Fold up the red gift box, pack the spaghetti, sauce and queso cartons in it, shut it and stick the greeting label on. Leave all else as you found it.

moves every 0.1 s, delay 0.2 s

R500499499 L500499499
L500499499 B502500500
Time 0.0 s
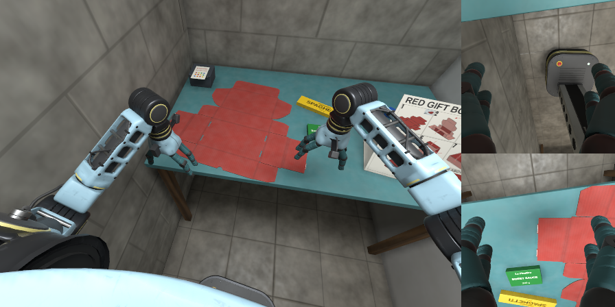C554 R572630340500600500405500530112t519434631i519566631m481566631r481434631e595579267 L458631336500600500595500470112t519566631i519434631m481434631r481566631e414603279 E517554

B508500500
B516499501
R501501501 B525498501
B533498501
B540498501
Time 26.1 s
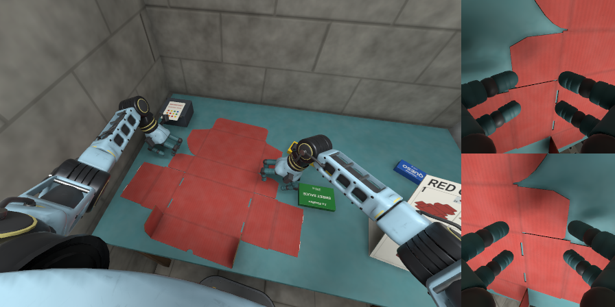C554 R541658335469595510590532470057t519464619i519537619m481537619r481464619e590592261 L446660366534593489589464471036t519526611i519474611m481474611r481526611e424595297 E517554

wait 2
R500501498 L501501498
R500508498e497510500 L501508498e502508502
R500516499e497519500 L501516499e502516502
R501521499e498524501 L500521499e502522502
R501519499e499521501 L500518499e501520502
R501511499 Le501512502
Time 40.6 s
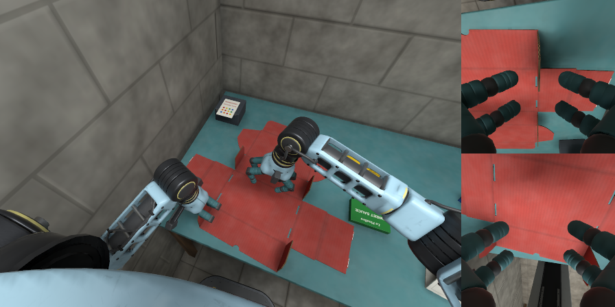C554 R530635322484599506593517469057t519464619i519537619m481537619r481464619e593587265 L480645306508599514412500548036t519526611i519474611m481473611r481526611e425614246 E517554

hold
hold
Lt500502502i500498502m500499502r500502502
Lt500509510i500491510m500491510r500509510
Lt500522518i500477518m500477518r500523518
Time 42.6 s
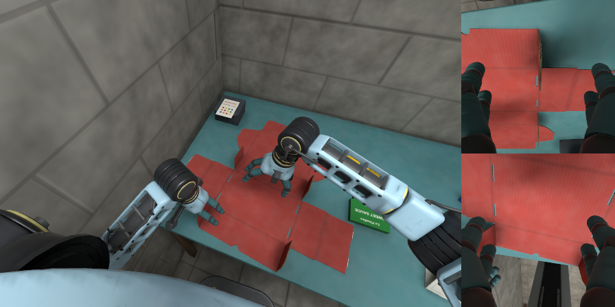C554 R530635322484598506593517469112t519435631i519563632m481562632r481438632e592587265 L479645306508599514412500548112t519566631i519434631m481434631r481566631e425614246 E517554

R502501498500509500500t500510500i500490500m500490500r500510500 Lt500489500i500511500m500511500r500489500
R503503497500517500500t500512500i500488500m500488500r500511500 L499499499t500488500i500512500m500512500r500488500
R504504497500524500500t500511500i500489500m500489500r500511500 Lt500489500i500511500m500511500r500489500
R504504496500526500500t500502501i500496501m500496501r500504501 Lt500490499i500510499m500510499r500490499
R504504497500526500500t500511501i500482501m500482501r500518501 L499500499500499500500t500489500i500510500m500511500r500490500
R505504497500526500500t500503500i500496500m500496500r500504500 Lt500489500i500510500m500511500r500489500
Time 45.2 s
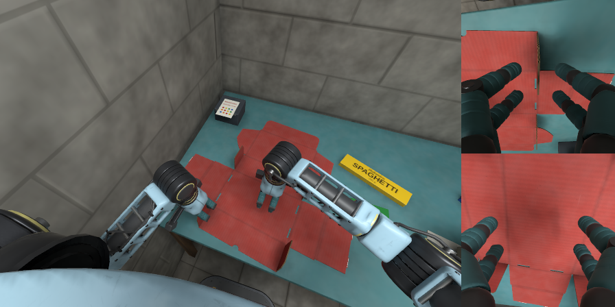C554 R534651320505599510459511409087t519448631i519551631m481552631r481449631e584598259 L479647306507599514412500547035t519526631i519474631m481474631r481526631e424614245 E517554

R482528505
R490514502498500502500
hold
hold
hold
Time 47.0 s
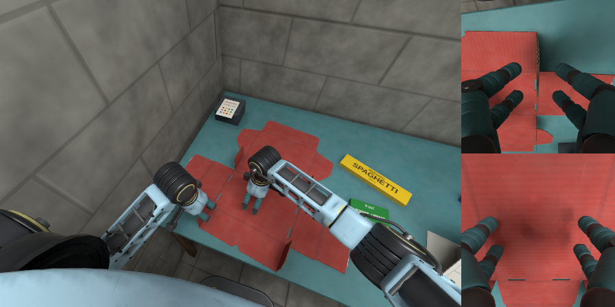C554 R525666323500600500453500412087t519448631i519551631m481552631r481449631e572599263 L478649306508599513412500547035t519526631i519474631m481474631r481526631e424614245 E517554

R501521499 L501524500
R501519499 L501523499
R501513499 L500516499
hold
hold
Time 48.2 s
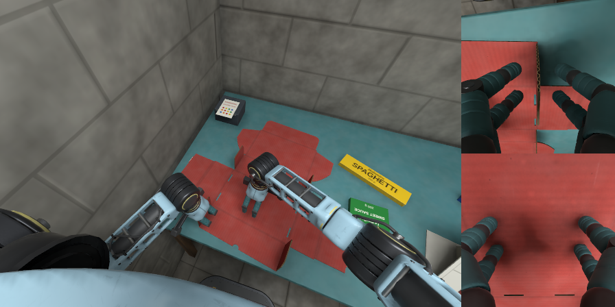C554 R526674324500600500453500412087t519448631i519551631m481552631r481449631e569599264 L479661307508599514412500547035t519526631i519474631m481474631r481526631e423613244 E517554

hold
L500501501
Rt500501500m500498501
hold
hold
Ri500500501 Lt500517500i500488500m500506501r500494501
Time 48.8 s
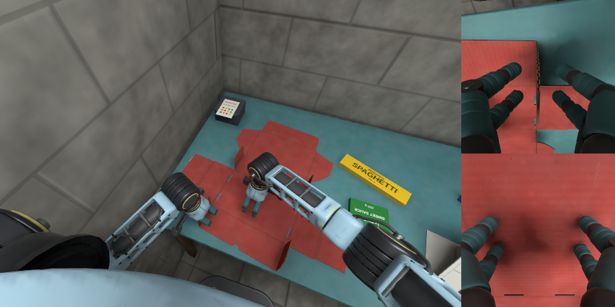C554 R526674324500600500453500412087t519448631i519552631m481552631r481449631e569599264 L479661307508599514412500547035t519526631i519474631m481474631r481526631e423614245 E517554

Rr500499500 Lm500513497r500487497
Rm500497500 Li500488500m500514496r500486496
Lt500505500i500490499m500513496r500487496
Lm500511497r500489497
Rr500499500 Lm500510497r500490497
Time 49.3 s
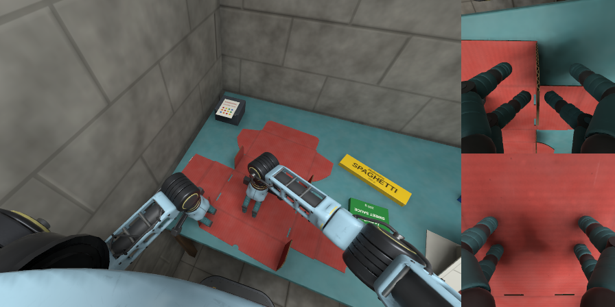C554 R526674324500600500453500412087t519448631i519552631m481552631r481449631e569599264 L479661307508599514412500547063t519542631i519463632m481486629r481514629e423614245 E517554

Lm500509497r500490497
Lm500510496r500489495
hold
Lm500510496
Rt499501500
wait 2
L503499504
L505497508499501500500
L507496513
Rt500501500i500501500 L509497517498501500500
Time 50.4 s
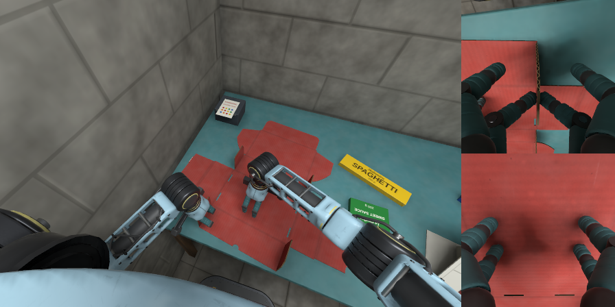C554 R526674324500600500453500412087t518448631i519551631m481551631r481448631e569599265 L479661308508599514412500547070t519543631i519457631m481493628r481507628e424614246 E517554

L511498520497500500500e518507519
Rt501501500i500501500m500499501 L513498523497500500500e521508522
L514500526497500501500
L515502528497500501500
L515505528497500500500
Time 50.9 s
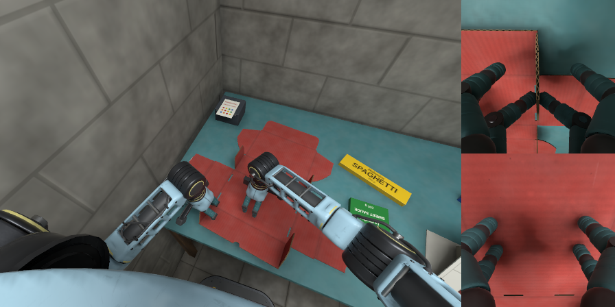C554 R526674324500600500453500412087t518448631i519551631m481551631r481448631e569599265 L482659314508599511412502548070t519543631i519457631m481492628r481507628e428616252 E517554

L514508527497500500500
L513511526497500500500
L513514525497500500500
L511516522497500500500
L510517518
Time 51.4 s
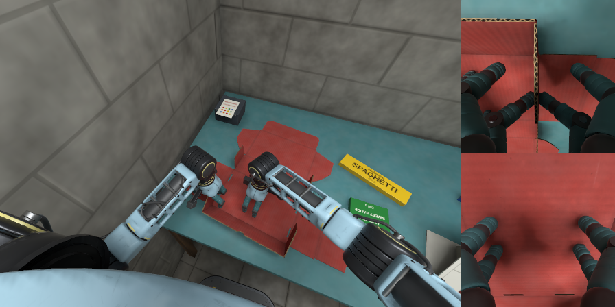C554 R526673324500600500453500412086t519449631i519551631m481551631r481448631e569599265 L488661324507600506412503548070t519543631i519457631m481492628r481507627e436617262 E517554

Ri500501500m500500501 L508516514498500500500
L506514510
Rr500500501 L503511507
Rt500500501 L502507505
hold
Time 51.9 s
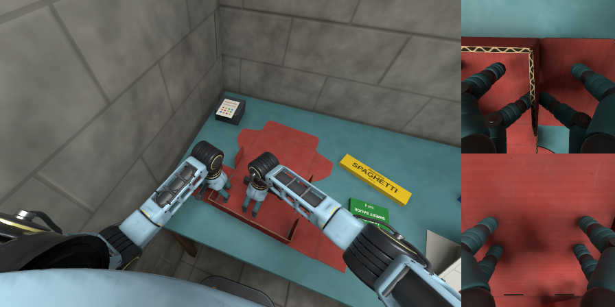C554 R526673324500600500453500412087t519449631i519552631m481551631r481448631e569599264 L491667330507600502412505548070t519543631i519457631m481492628r481507627e442616269 E517554

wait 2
Rr500500499
hold
Rm500501500
R501504498t500511500i500488500m500489500r500510500
R501494497r500513500
R501483496i500487500m500488500r500513500
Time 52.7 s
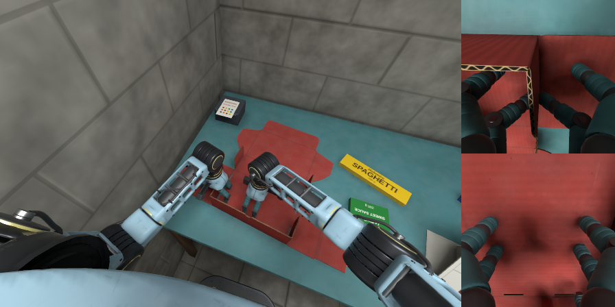C554 R526673324500600500453500412087t519449631i519552631m481551631r481449631e569599264 L492668331507600502412505548070t519543631i519457631m481492628r481506627e442616269 E517554

R501473496t500511500i500488500m500488500r500512500
R500467495t500511500i500488500m500488500r500512500
R500466495t500512500i500488500m500488500r500512500
R500466495t500512500i500488500m500488500r500512500
R500467496t500505499i500493499m500493499r500507499
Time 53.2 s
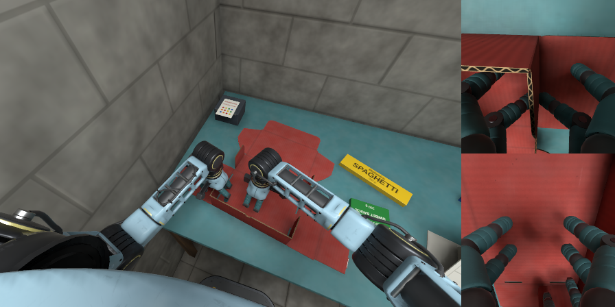C554 R526665322500600501453501412051t519467631i519534631m481534631r481467631e573599263 L491668331507600502412505548070t519543631i519457631m481492628r481506627e442616268 E517554

R499469493t500515496i500478494m500478494r500522494
R497471490t500504499i500496499m500495499r500504499
R493476484t500511498i500485496m500485496r500514496
R489483478t500496502i500507503m500506503r500492503
R486490473m500506502
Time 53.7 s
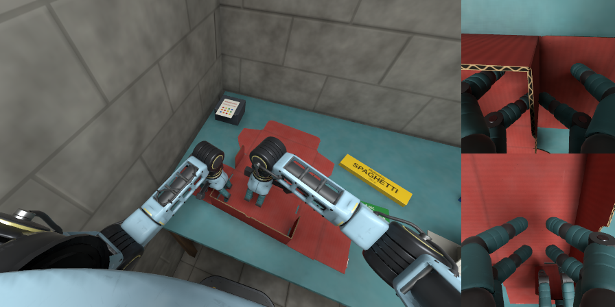C554 R525651319500600501453501412018t519482629i519516629m481516629r481485629e578597263 L491668331507600502412505548070t519543631i519457631m481492628r481506627e442616268 E517554

R485495471e503504495
R485498470i500504501r500496501e503502496
R485499470
R487505475
R492515484
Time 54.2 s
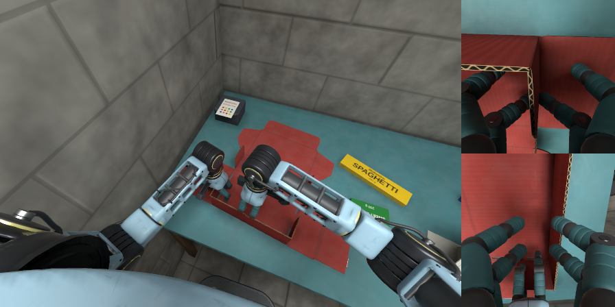C554 R519648308501600501453501412028t519478631i519522631m481522631r481478631e579598261 L491668331507600502412505548070t519543631i519457631m481492628r481506627e442616268 E517554

R496525493
R499531498
R500527499
hold
hold
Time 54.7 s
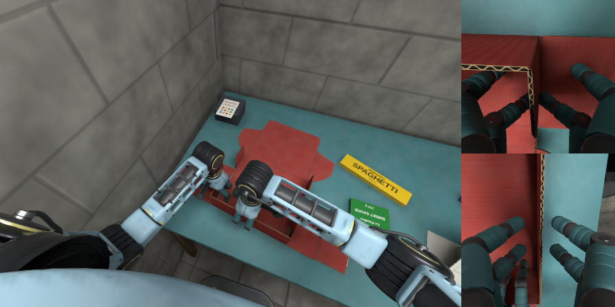C554 R516658303501600500453500412028t519478631i519522631m481522631r481478631e578601259 L492668331507600503412505548070t519543631i519457631m481492628r481506627e442616268 E517554

hold
hold
Rt500505500i500495500m500496500r500505500
hold
Rt500505500i500495500m500496500r500505500
Rt500505500i500495500m500496500r500505500
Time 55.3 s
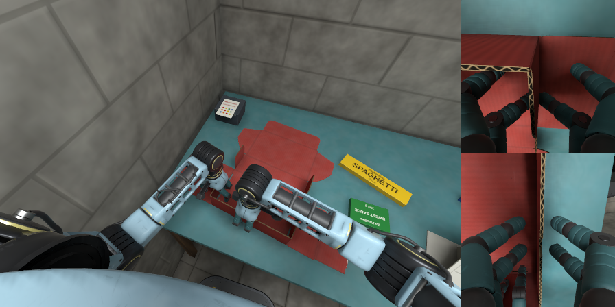C554 R516659303500600500453500412024t519480631i519520631m481520631r481480631e578602258 L491669331507600503412505548070t519543631i519457631m481492628r481506627e442616268 E517554

Rt500505500i500495500m500496500r500505500
Rt500505500i500495500m500496500r500505500
Rt500505500i500495500m500496500r500505500
Rt500505500i500495500m500496500r500505500
Rt500505500i500495500m500496500r500505500
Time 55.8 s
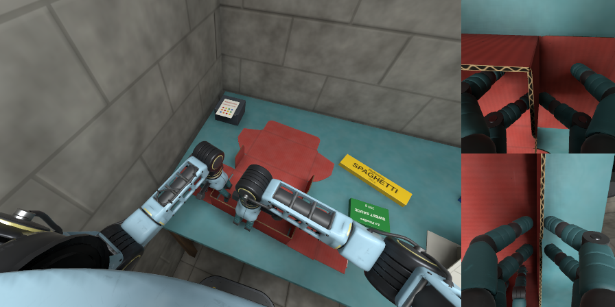C554 R516659303500600500453500412009t519488631i519513631m481515631r481487631e578602258 L491669331507600503412505548070t519543631i519457631m481492628r481506627e442616268 E517554

Rt500505500i500497500m500496501r500505500
Rt500504500i500500499m500496501r500505500
Rt500501500i500500499m500495500r500504500
Rt500505498i500491497m500493497r500506497
Rt500513493i500477489m500480489r500519489
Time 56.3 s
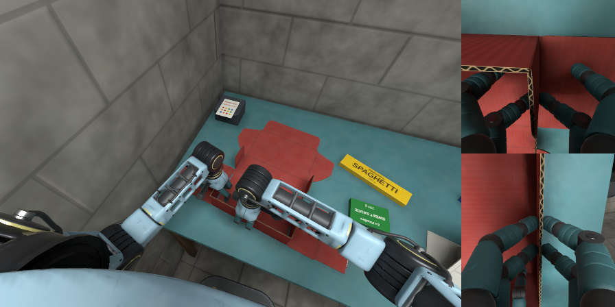C554 R516659303500600500453500412001t519494632i519511632m481510632r481493632e578602258 L492669331507600503412505548070t519543631i519457631m481492628r481506627e442616268 E517554

Rt500521487i500467480m500469479r500530479
Rt500523485i500466476m500467476r500532476
R500500500499500501500t500522486m500468477
R501500500494500504500
R501501501489500506500r500531477
R501502502485500508500i500467477
R501503502483500509500
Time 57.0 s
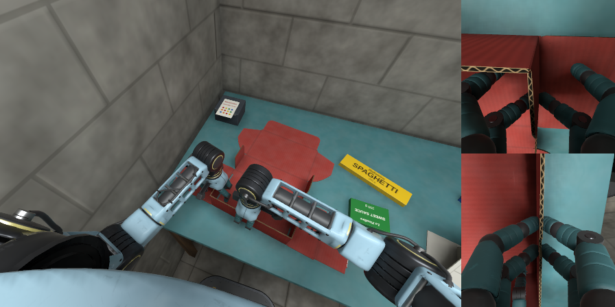C554 R516659303499600498453498412000t519496630i519508631m481508631r481495630e578602258 L491669331507600503412505548070t519543631i519457631m481492628r481506627e442616268 E517554

R502504502482500510500
R501504501483500509500
R501504500488500507500
Rt500519488i500465476r500529479
hold
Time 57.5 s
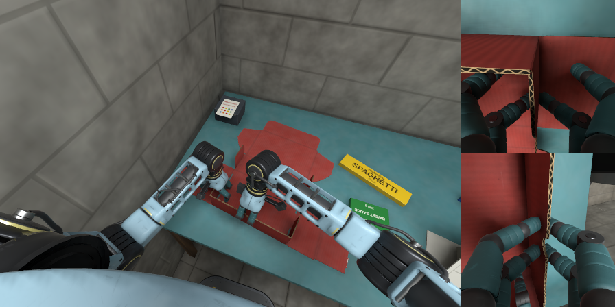C554 R517660304487596475455472415000t519497629i519509631m481509631r481496629e575600261 L491669331507600503412505548070t519543631i519457631m481492628r481506627e442616269 E517554

hold
hold
Lt500488500i500512500m500494499r500507500
Rt500518489m500466476r500528480 Lr500506499
hold
Lm500493500r500508501
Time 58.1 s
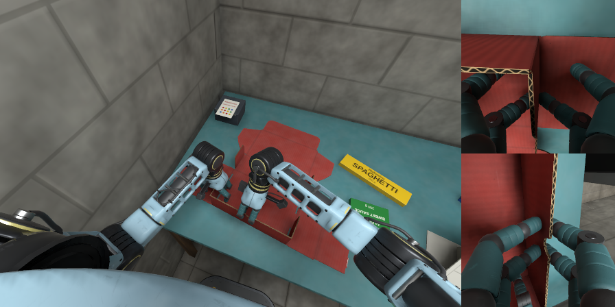C554 R517660304484594470456466417000t519497629i519510631m481509631r481497629e574600262 L491669331507600502412505548065t519540631i519459631m481491628r481507627e442616268 E517554

Lm500489502r500512503
Lm500487503r500513503
Lm500486503r500514503
Lr500510502
hold
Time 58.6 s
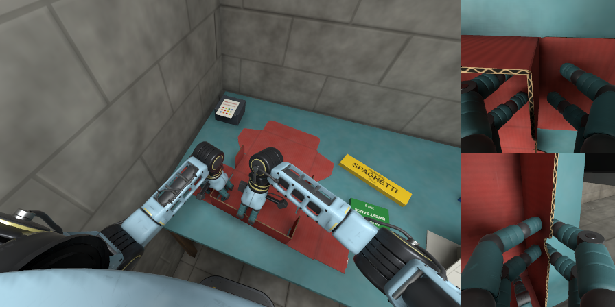C554 R517660304484594470456466417000t519497629i519510631m481509631r481497629e574600262 L491669331507600502412505548047t519531631i519468631m481479629r481521629e442616269 E517554

hold
Rt500518490i500464475m500465475r500528481 Lr500502500
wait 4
L500500498
hold
hold
Rt500517490i500464474m500465474r500527482
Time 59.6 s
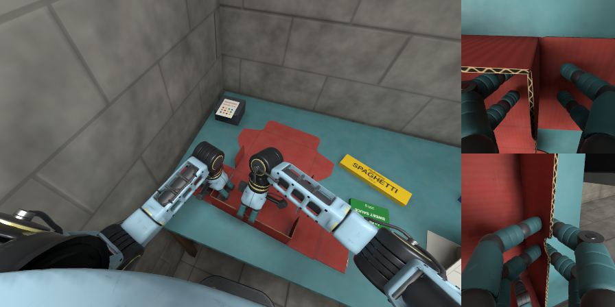C554 R517660304484594470456466417000t519497629i519510631m481509631r481497629e574600262 L491669331507600502412505548046t519531631i519469631m481469631r481531631e442616269 E517554

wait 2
L508495516
L517491531499500502500
L524487545
L527486548499500503500
L527485548500500503500
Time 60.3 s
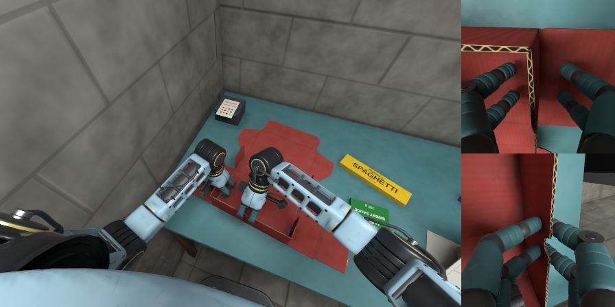C554 R517660304484594470456466417000t519497629i519510631m481509631r481497629e574600262 L494668335506600502412505547046t519531631i519469631m481469631r481531631e445616273 E517554

R500503499 L526484548500501503500
L526484548500501503500
L525485546500500503500
L518489532
Rt500517491i500463473m500464473r500526483
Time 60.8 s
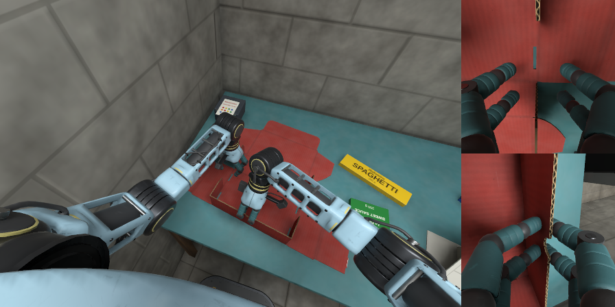C554 R517660304484594470456466417000t519497629i519510631m481509631r481497629e574600262 L504663355502600500412502548046t519531631i519469631m481469631r481531631e460604292 E517554

hold
hold
hold
L500500500
hold
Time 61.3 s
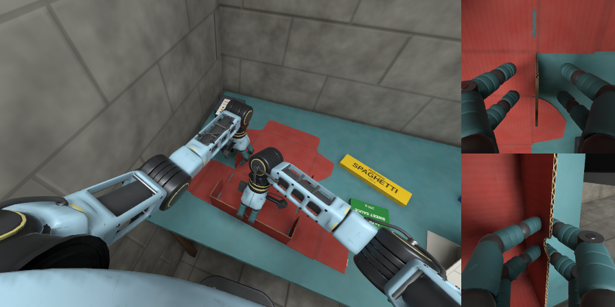C554 R517660304484594470456466417000t519497629i519509631m481509631r481497629e574600262 L509660363500600500412500548046t519531631i519469631m481469631r481531631e467596299 E517554

hold
hold
Lt500512500i500489500m500507501r500492501
Lm500512498r500487498
Lt500509500m500513498r500487498
Lm500513497r500487497
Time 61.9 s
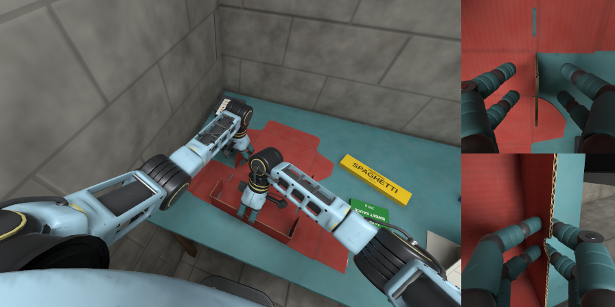C554 R517660304484594470456466417000t519497629i519509631m481509631r481497629e574600262 L509660363500600500412500548051t519534631i519467631m481470631r481530631e467595299 E517554

Li500498500m500511498r500489498
Rt500516492i500463472m500464472r500526484 Lm500510498r500490498
Lm500510498r500490498
Lm500509497r500490497
Lm500509497r500490497
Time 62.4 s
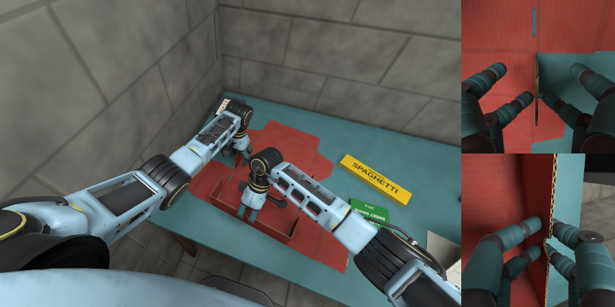C554 R517660304484594470456466417000t519497629i519509631m481509631r481496629e574600262 L509660363500600500412500548068t519542631i519458631m481488628r481512628e467595299 E517554

Lm500510496r500490496
Lr500490496
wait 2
L497498496
L495497492500500499500
L492496487501500498500
Rm500463471r500526484 L491496483
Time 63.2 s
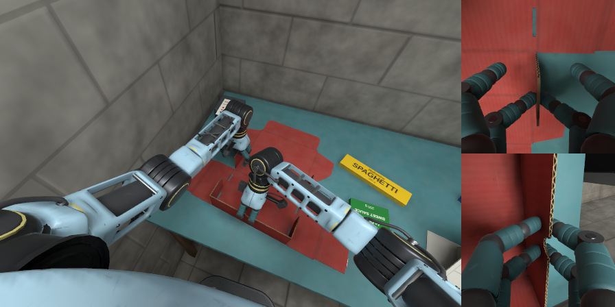C554 R517660304484594470456466417000t519497630i519509631m481509631r481496630e574600262 L509660363500600500412500548068t519542631i519458631m481492628r481507628e467596299 E517554

L489496479501500498500e484522480
Ri500463471r500525485 L487497476501500498500
R500503499500501500500 L486499474501500498500
L485502473501501498500
L485506473501501498500
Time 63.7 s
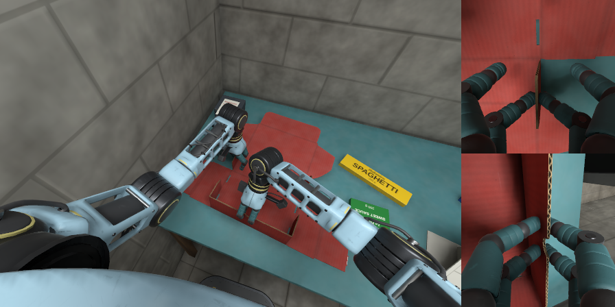C554 R516659304484594470456466417000t519496630i519509631m481509631r481497630e574600262 L505658355503600503412502548068t519542631i519458631m481492628r481507628e458606290 E517554

L485509473501500498500
L486513474501500498500
L487515477501500497500
L489518481501500497500
L491519484501500498500
